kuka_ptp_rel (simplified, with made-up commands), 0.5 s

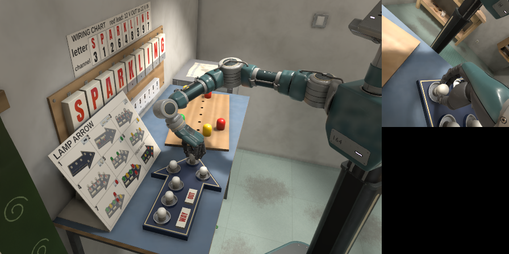R joints 84 62 -95 79 118 -101 -127, 451 -345 65, 1 0 -100, -81 59 -1, 21, tips 14 28 125, 24 65 126, 7 64 126, -10 40 66, -22 39 59. Torso joints 706. Base. Camera 840 417 758, -37 -75 -55, -90 43 3

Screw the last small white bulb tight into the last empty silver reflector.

PTP_REL {A1 4.96, A2 16.81, A3 -7.48, A4 15.00, A5 6.11, A6 35.25, A7 45.16}
GRIP(4.2)
SET_thumb({thumb_x 3.0, thumb_y 17.8, thumb_z -6.7})
SET_index({index_x -1.7, index_y -12.8, index_z -3.5})
SET_middle({middle_x -1.2, middle_y -8.9, middle_z -4.6})
SET_ring({ring_x 0.0, ring_y 0.0, ring_z -5.5})
SET_little({little_x 0.9, little_y 1.0, little_z -3.9})
